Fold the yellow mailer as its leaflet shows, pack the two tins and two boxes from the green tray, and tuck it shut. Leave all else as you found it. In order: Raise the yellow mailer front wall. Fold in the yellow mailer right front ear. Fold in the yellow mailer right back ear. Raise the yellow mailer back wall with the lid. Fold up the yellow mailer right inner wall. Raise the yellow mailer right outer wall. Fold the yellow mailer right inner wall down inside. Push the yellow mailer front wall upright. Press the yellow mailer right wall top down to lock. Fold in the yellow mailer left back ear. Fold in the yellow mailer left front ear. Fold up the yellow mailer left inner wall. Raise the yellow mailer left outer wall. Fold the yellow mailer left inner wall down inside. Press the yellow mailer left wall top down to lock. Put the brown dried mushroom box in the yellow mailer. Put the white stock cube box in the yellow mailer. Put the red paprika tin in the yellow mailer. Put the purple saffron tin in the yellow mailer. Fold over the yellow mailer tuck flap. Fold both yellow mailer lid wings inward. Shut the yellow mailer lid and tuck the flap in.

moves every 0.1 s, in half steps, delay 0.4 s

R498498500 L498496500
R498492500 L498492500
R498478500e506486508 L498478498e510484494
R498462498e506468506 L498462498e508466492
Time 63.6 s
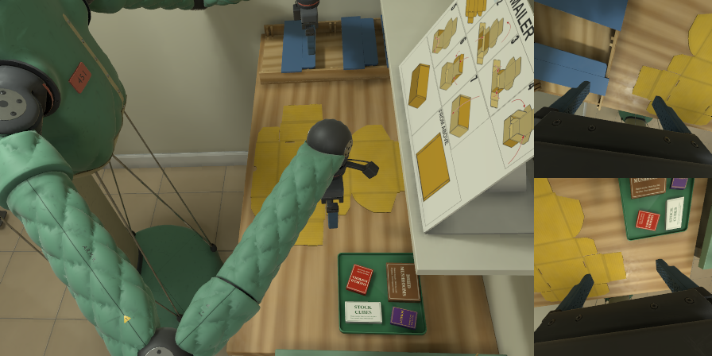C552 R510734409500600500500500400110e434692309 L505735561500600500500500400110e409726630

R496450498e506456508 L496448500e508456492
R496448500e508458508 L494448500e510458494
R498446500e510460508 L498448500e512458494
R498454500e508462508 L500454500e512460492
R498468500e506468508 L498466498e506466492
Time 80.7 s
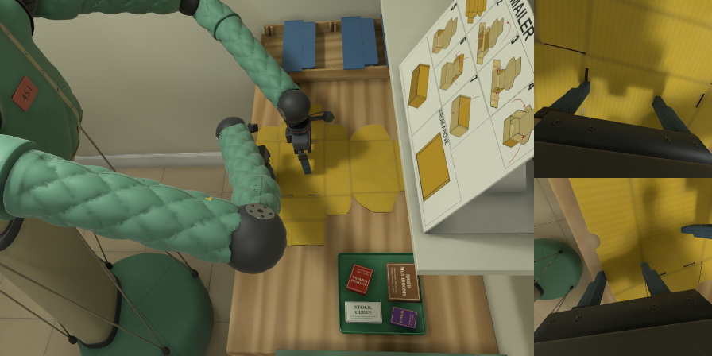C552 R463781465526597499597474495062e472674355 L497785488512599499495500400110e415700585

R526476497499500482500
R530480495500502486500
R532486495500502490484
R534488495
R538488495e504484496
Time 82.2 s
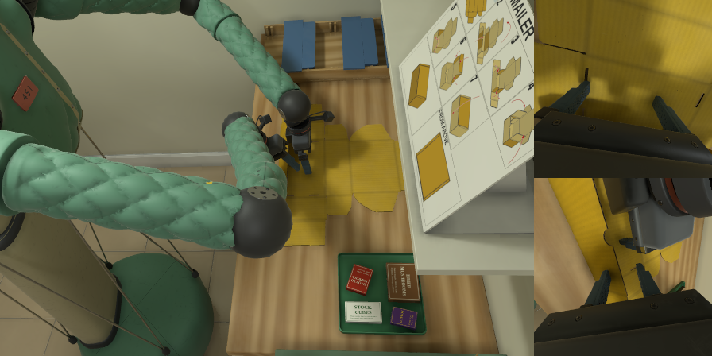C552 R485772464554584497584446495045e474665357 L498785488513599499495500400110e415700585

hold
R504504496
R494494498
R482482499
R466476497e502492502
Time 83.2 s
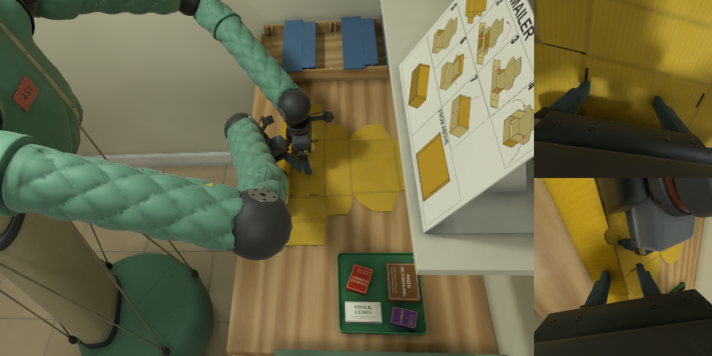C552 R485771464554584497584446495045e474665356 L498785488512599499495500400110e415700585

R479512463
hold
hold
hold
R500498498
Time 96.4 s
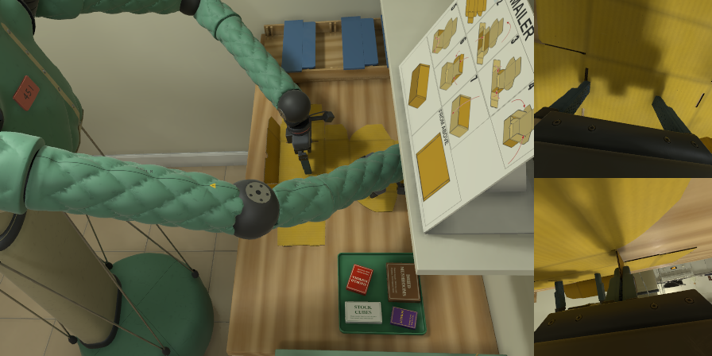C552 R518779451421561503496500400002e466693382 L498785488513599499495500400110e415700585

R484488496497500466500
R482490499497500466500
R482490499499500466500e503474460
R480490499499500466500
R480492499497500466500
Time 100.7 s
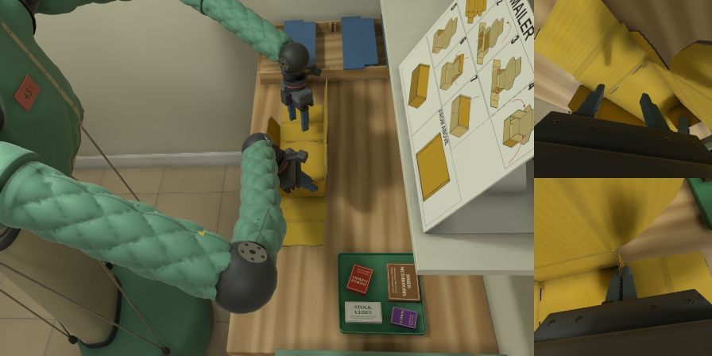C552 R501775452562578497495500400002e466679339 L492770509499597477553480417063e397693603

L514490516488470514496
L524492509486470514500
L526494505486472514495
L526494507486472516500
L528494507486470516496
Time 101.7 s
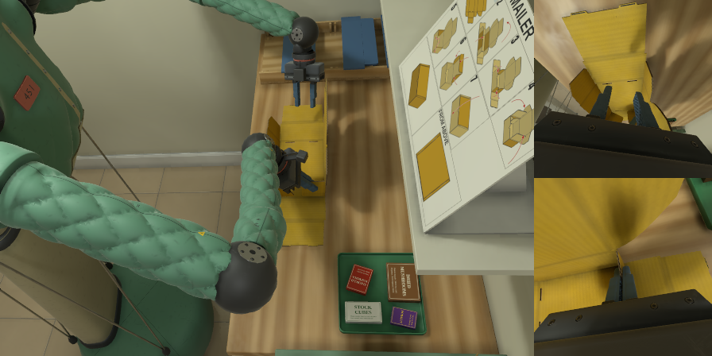C552 R501775452562578497495500400002e466679339 L498764521496588452593486467039e391693607

L533506469470488511500
L521508461466494507500
L507508458464496503500
L497508458464498501500
L497508458464500501500e509550456
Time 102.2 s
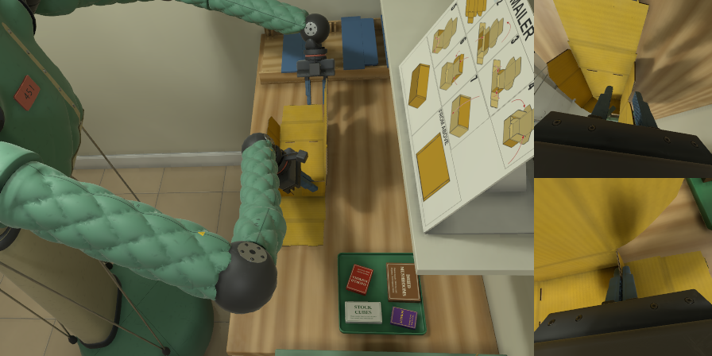C552 R501775452562578497495500400002e466679339 L508764521497578437600497492036e393698602

L497510454464500501500
L497510452464500501500
L495510454470500501500
L497506462476500501500
L497506472482500501500
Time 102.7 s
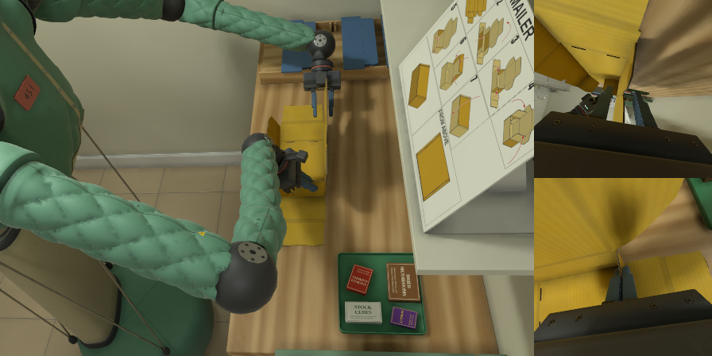C552 R501775452562578497495500400002e466679339 L510767510496553415600500495036e394711593

L497502482490500500500
L498500490494500500500
L498498496
hold
L498496500502500500464
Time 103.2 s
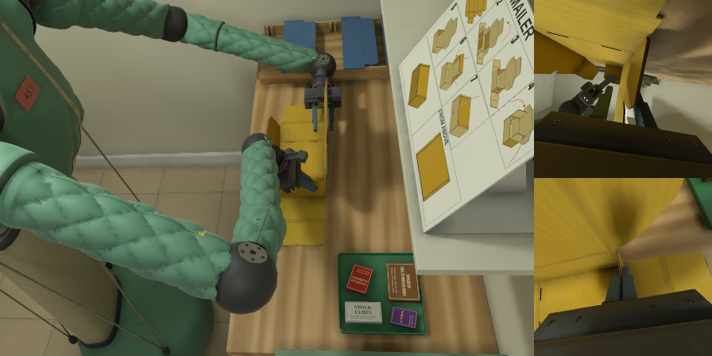C552 R501775452562578497495500400002e466679339 L510770500495528404600500495036e393722583

hold
L500496498
hold
hold
hold
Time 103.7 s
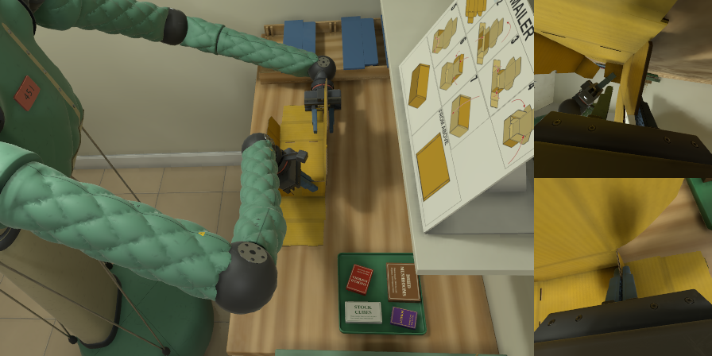C552 R501775452562578497495500400002e466679339 L510770499495526404600500495036e393723582

L498496498500500498500
hold
hold
hold
hold
L498496494
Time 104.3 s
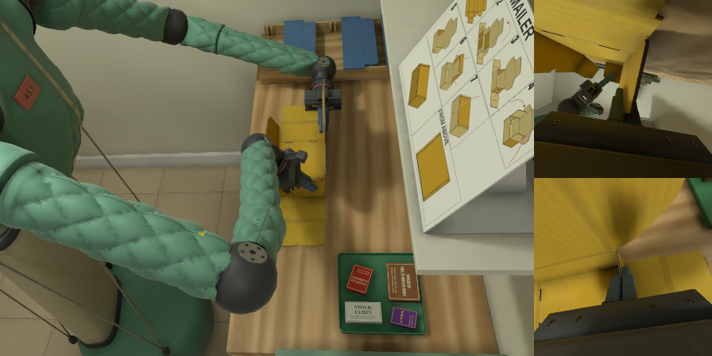C552 R501776452563578497495500400002e466679339 L510770499495526404600501495003e393723582

hold
hold
hold
R498504498500500504528
hold
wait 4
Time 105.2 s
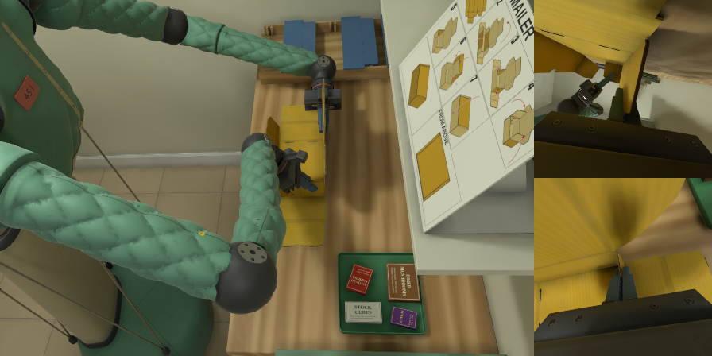C552 R501776452563578497495500400003e466679339 L510770499495527404600501495003e393723582

R490488498
R478474499
R466458495500500502503e504482492
R456444485500500508500e503470478
R459448471503500518503e497468460
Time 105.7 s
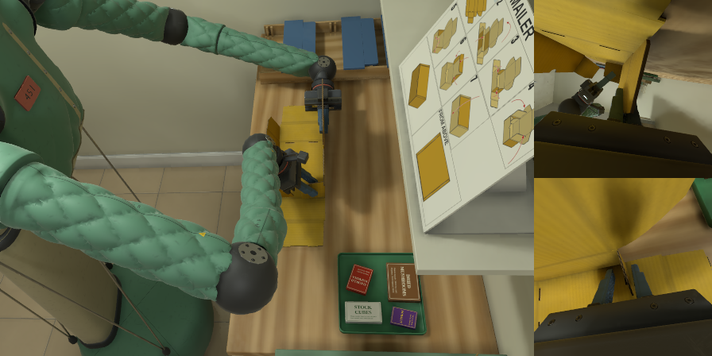C552 R501776452561579497495500400030e466679339 L510770498495526404600500495003e393723582

R473470457507500526500e488472444
R488488446507500532505
R494496444507498534500
R496502446507498534505
R496510444507500532500e481482453
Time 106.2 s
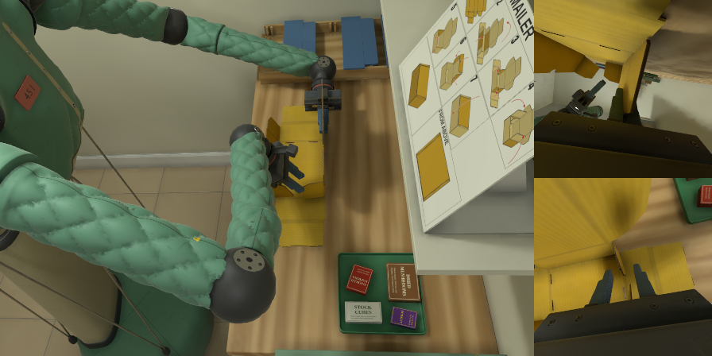C552 R491765448554584499496501400036e466673333 L510770498495526404600500495003e393723582

R494526442505500532507
R492542438503500534500
R490550440503498530505
R491548448503498526500
R493540460501498520500
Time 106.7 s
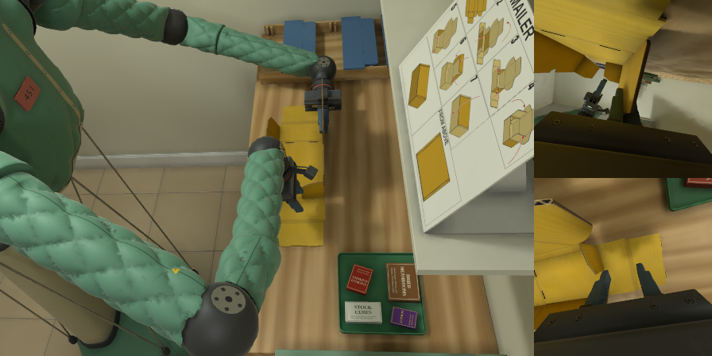C552 R490766433526596505495506400053e460667316 L510770498495526404600500495003e393723582

R495524474500500512500e498508500
R496512484500500506500e502502504
hold
hold
hold
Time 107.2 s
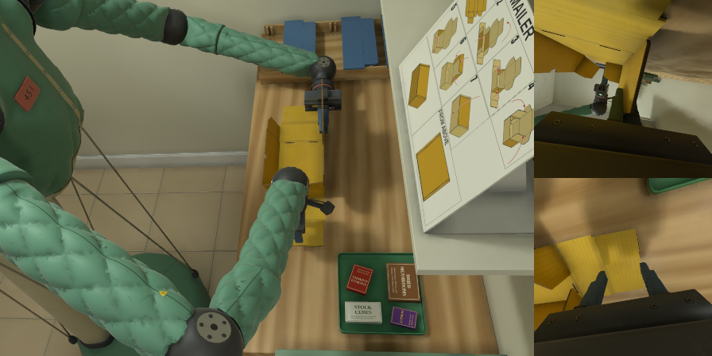C552 R489779420502600507495507400058e454669307 L510770498495526404600500495003e393723582

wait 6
R500498500
hold
R498498500
hold
hold
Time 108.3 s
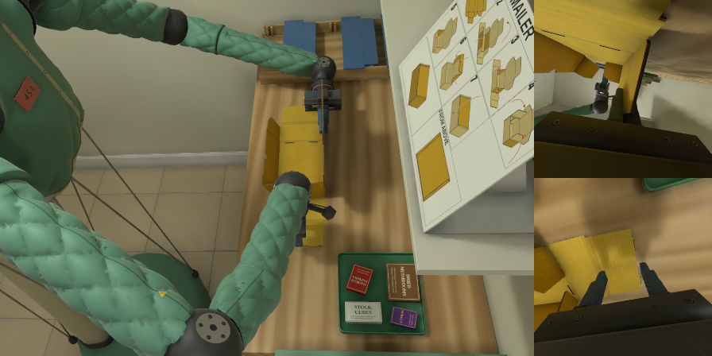C552 R488780419500600507495507400058e454669307 L510770498495526404600500495003e393723582

R496516496
R496532494
R496530494
R496516498502500500500
R498506506
R498504510
R498504514
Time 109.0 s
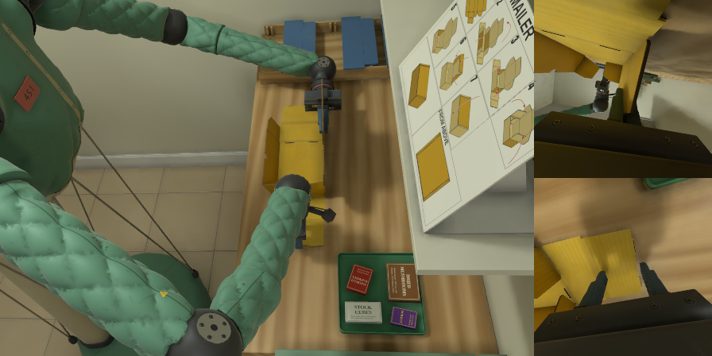C552 R488784419500600507495507400058e454671307 L510770498495526404600500495003e393723582

R498500516
R498492514
R498484508506500500500
R498484498
R496492488e498496494
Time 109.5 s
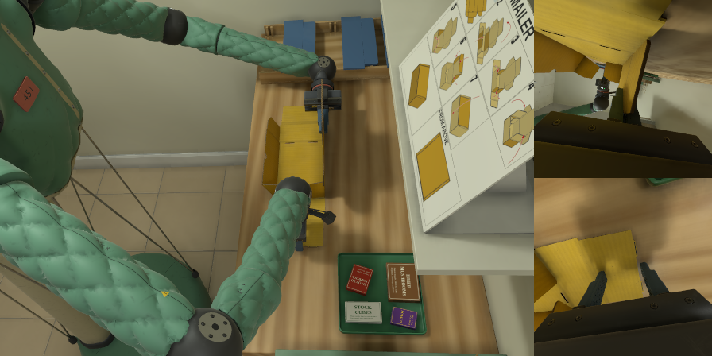C552 R488786419500600506495506400059e454673309 L510770498495526404600500495003e393723582

R496506488e502500504
R498514494498500500500e504510514
R498510506e509514522
R498502514502500500500
R498494514514500500500
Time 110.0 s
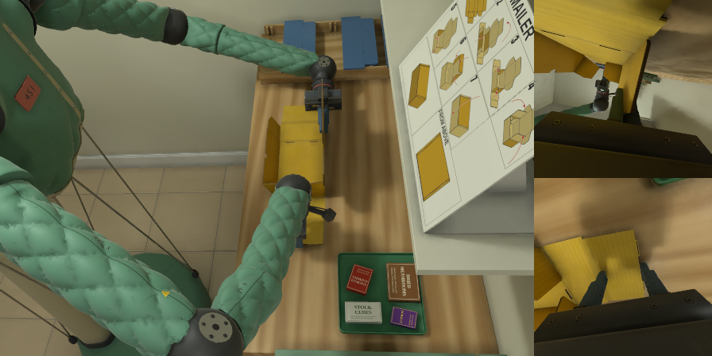C552 R488784420500600508495508400058e454672308 L510770499495526404600500495003e393723582

R498484510524500499500
R498474506532498497500
R498468504534498497500
R498466506532500497500
R498464510532500497500e475500469
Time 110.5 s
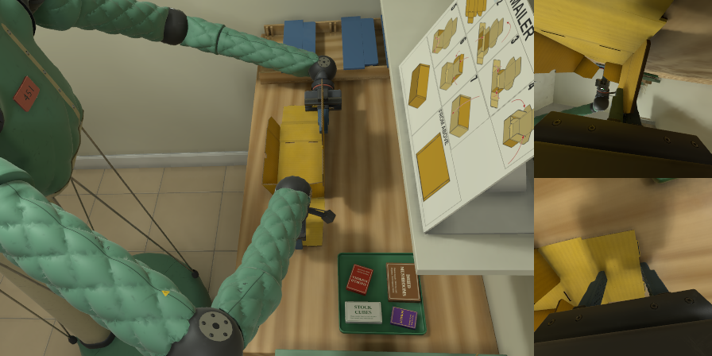C552 R488785420500600510494510401059e453673308 L510770498495526404600500495003e393723582

R498466514532500499500
R500470516528500499500
R499476520518500499500
R499484522506500498489
R499496524492500500500
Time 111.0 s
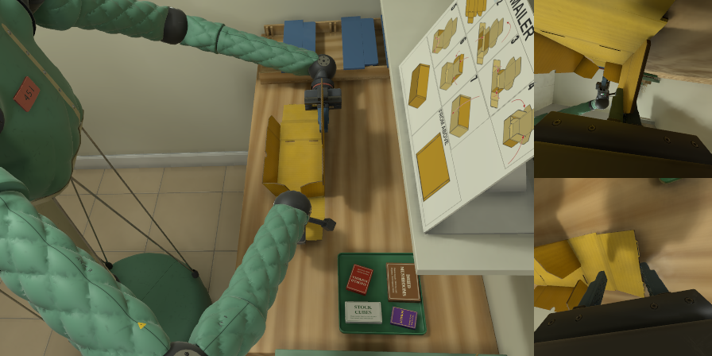C552 R488778422502593536495536407059e444673295 L510770499495527404600500495003e393723582

R499504524478500501477
R499504530470498501500
R499506532466498501490e562490582
R499510524464500501500
R498506510464500501488
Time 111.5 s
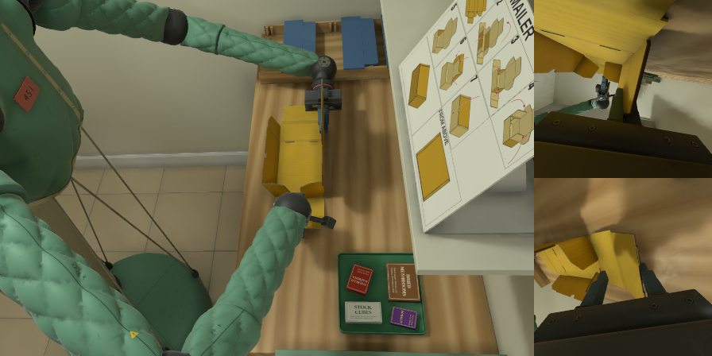C552 R489774426502589545495545411048e443673294 L510770499495526404600500495003e393723582

R498502496464500501500
R496502486466500503500
R498500488480500501500
R498498494492500500500
R496498496
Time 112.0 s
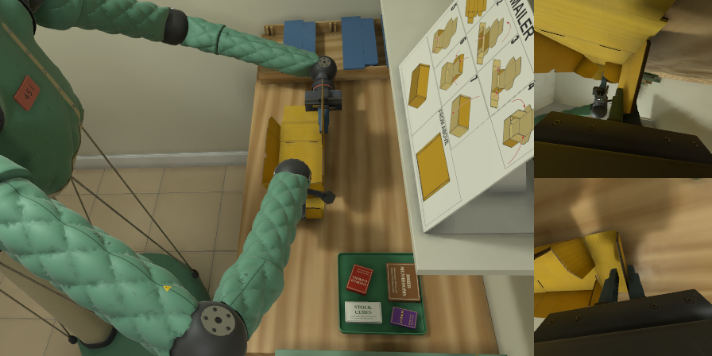C552 R489776432501599516495516401014e457670312 L510770498495526404600500495003e393723582

R498498498500500500485
hold
hold
hold
hold
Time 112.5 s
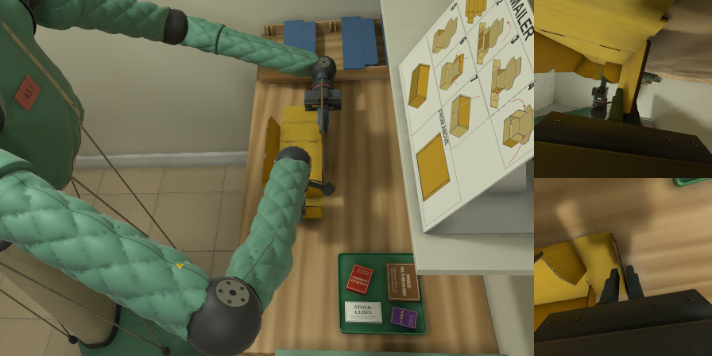C552 R489776431500600500495500400014e461668319 L510770498495526404600500495003e393723582

hold
R496498502482500501500e525494547
R496498506466500501500
R500498510462498501500
R498500510462498501500
R498500510462498501500
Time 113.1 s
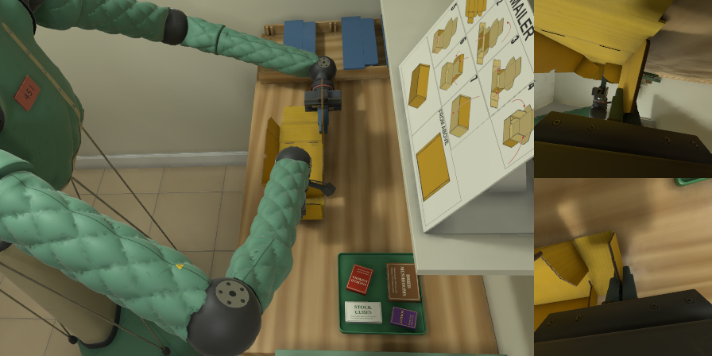C552 R489776431500600501495501400002e461669318 L510770498495526404600500495003e393723582

R498500508462498501500e529500601
R498502508462498501500e525502603
R498502508464498501500e519506600
R498504508464498501500e513514600
R498502508466498501500
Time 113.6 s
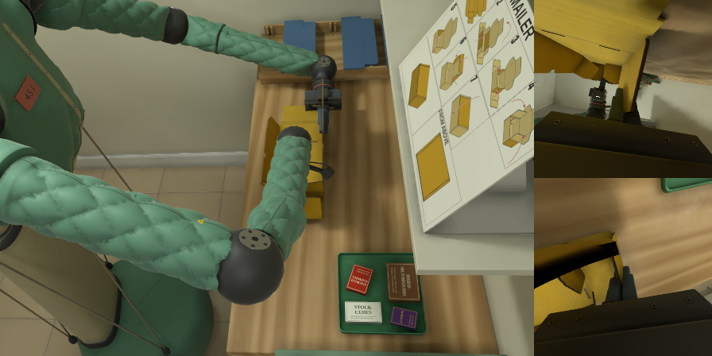C552 R489777433498595468495468405002e470666340 L510770499495527404600501495003e393723582

R496500506480498501500
R498498502
R498498500500496498500
R498494500
R498478504504498500500
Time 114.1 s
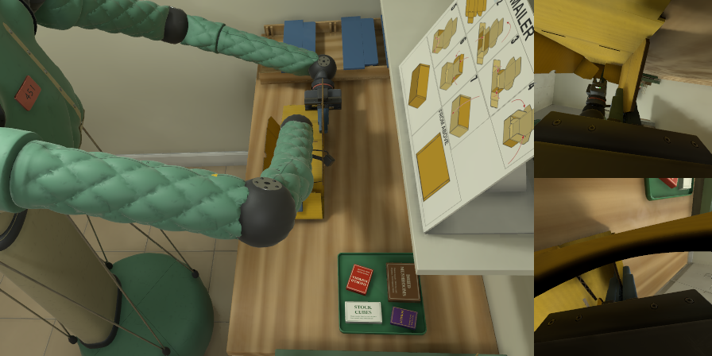C552 R489778436495577437496436423002e475667365 L510770499495528404600500495003e393723583

R498458508508498500500
R498450514510498498500
R499448522510498498500
R501452528510498500500
R501458530510498500500e504484512
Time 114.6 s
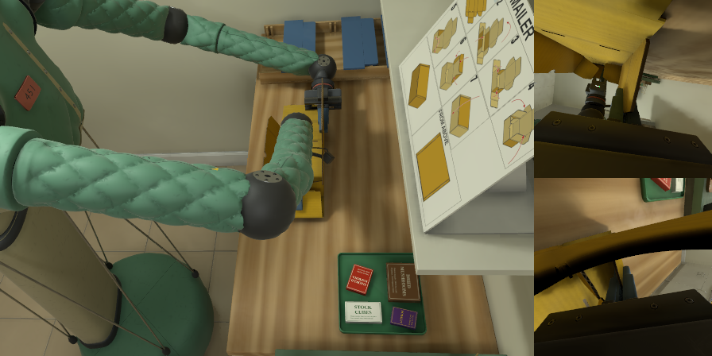C552 R489776436496576435496435424002e475667366 L510770499495528404600500495003e393723583

R501468526508498500500e504484514
R501476522508498500514
R498488510
hold
R496496498
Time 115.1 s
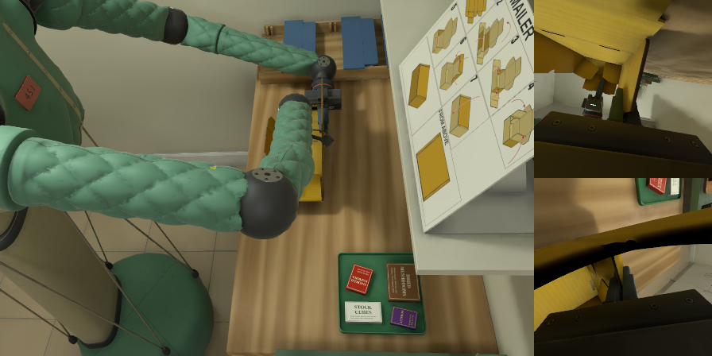C552 R489764442496581441495441419002e476660363 L510770499495526404600500495003e393723582

R498498496502498498507
R498504488514500498500
R497510480528500499508
R497512474534500499500
R497510474536500499511
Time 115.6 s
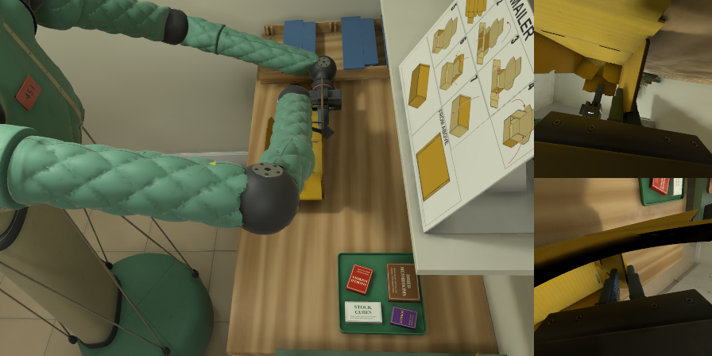C552 R490761446497583444496444417016e477659364 L510770498495526404600500495003e393723582

R497508478536500497500
R498508484534500497510e476514429
R496508484534500499500
R498504486536500499511
R498506490536500499500
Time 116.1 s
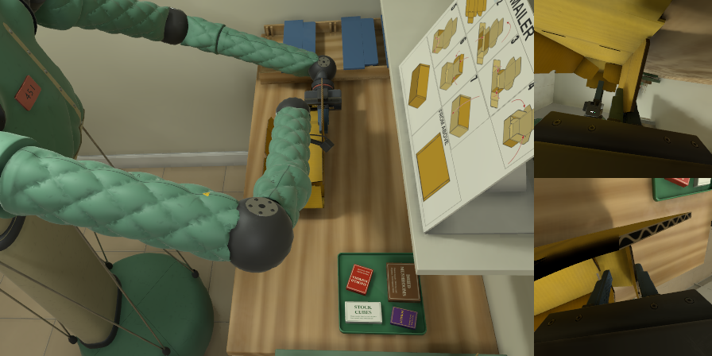C552 R489764441498594466495465406042e473661345 L510770498495527404600500495003e393723582

R498508496536500499512
R500506502536500497500
R498506504536500497511e464528447
R498504504536500499500
R498504502536500499508
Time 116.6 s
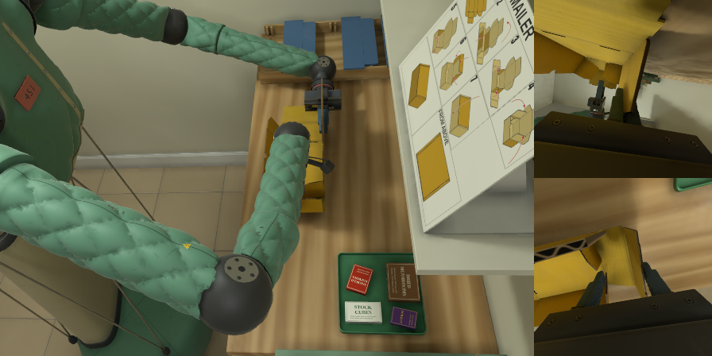C552 R489767438499600498495498400063e464665323 L510770498495526404600500495003e393723582

R498504504536500499500
R498504504536500497508e465530465
R498504504536500497500
R498502506536500499507
R498502506538500499500
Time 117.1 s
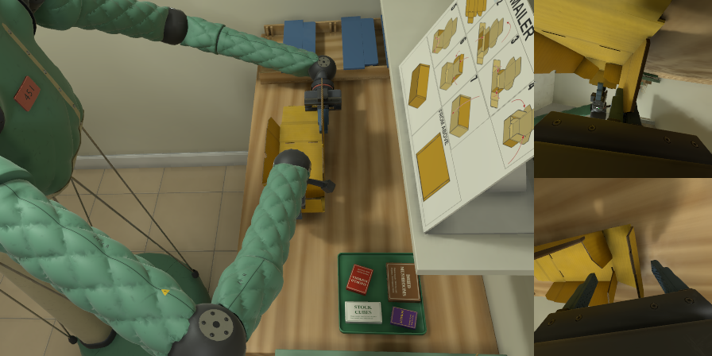C552 R489769439501595531495531405094e454672308 L510770498495527404600500495003e393723582

R498502506536500497500
R499496518536502497500
R499490530536502499500e480544503
R501480536530500499500
R501470540524500497500
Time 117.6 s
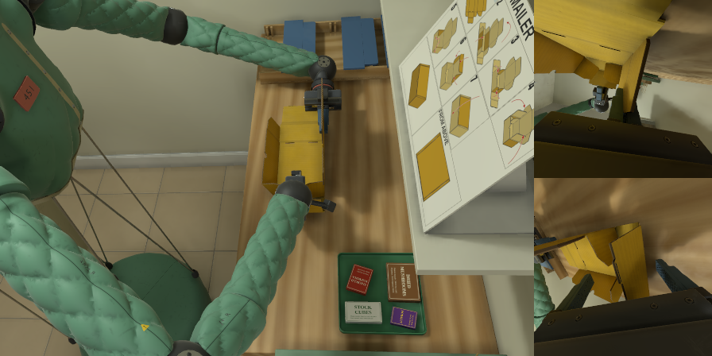C552 R489770440502579561496561421109e443680298 L510770498495527404600500495003e393723582

R497464544518500497500
R497464544514500500500
R499472538
R497486528504500500470
R496510508
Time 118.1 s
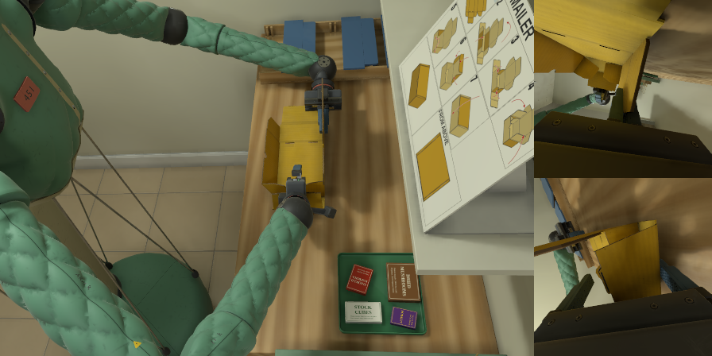C552 R490766448504558581497581442110e437690296 L510770498495527404600500495003e393723582

R496528494
R496520492
R498504496
hold
R498498500500500500492
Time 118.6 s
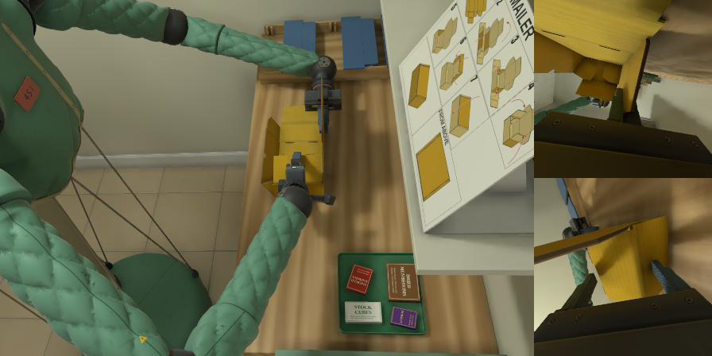C552 R490763456504553585497585447086e438693300 L510770498495526404600500495003e393723582

hold
hold
hold
hold
hold
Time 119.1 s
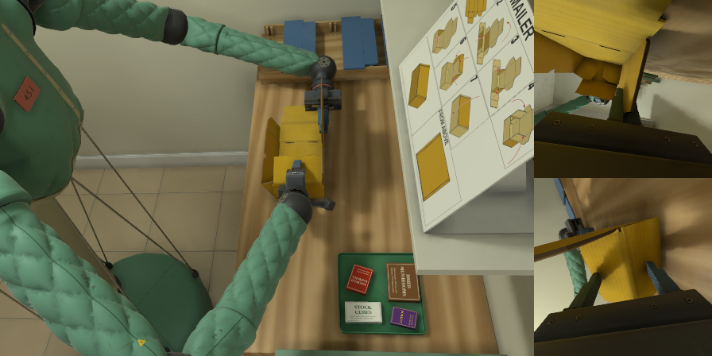C552 R490766455504553585497585447080e437695300 L510770498495527404600500495003e393723582

R496500502486502498500e536462517
R496504500474504497500
R500502500474510493500e551440525
R494504498478512491500
R492500498482514487500e490530506
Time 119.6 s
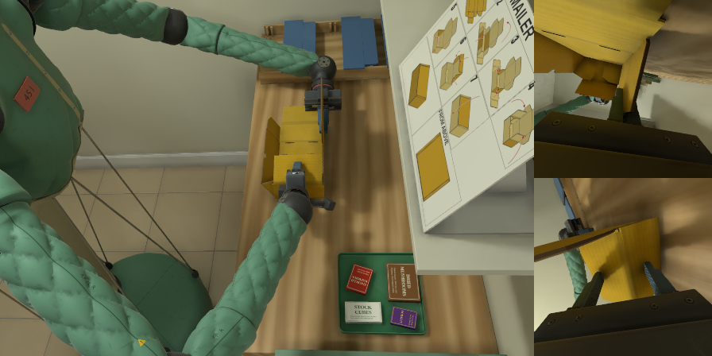C552 R490766455504553585497585447072e437695300 L510770498495527404600500495003e393723582

R490500496487520482500e460572499 L498496498
R492498494491524478500
R492496496493526474500
R492496498495524472500
R492498498495524474500
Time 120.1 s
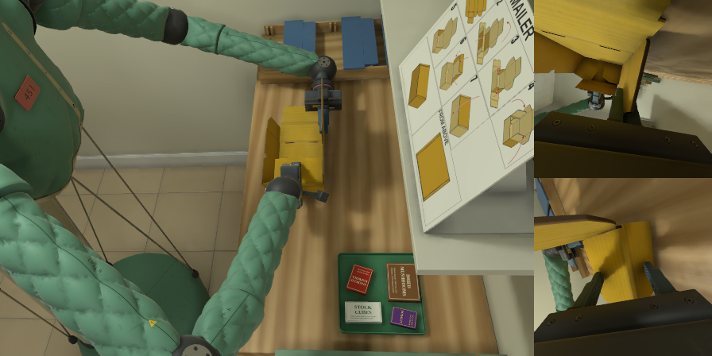C552 R490767455516569571497572430072e443687302 L510770498495527404600500495003e393723582

R492498498495526474503
R492498498497526472500e451572523
R490500498499524472504e447570526
R492502496501524474500e443570528
R490502496503524474500e443570530
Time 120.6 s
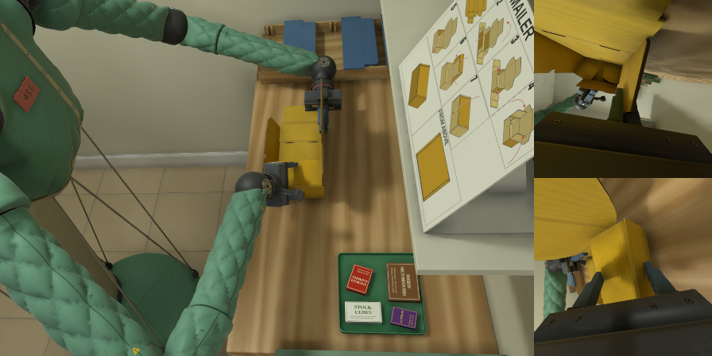C552 R488767454546566559496568427072e428709302 L510770498495527404600500495003e393723582

R488502498505524472500e441570534
R490504498503526472500e443564540
R492504498503526474500
R490504498503526474504
R492504498503526476500
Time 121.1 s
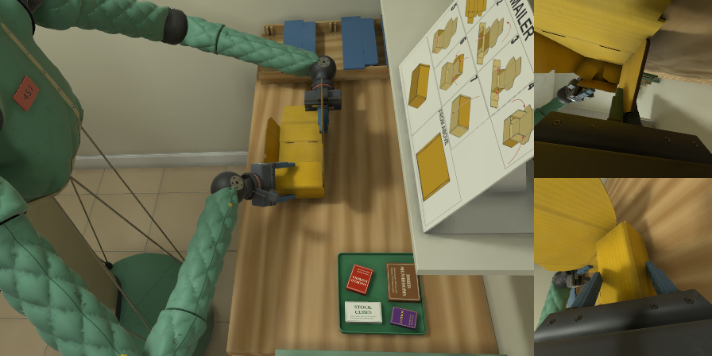C552 R486767454573552546496569428076e412728308 L510770498495527404600500495003e393723582

R492506498501526476506
R494506498501526476500e469542553
R496504500501522480500
R506502500502512488500
R516502498500504496500
